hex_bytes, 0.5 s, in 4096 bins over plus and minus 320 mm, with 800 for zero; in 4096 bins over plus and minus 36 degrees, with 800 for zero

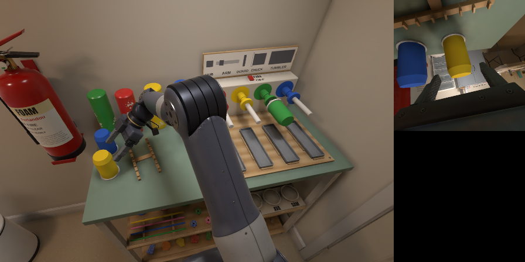R -298 521 446, -65 64 -41, 54 1 -84, 86. Base. Head -12 44. Camera 637, 0 70 72, 100 0 0

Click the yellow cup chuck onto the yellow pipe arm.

81A7FD8A8800800800370800800800800800
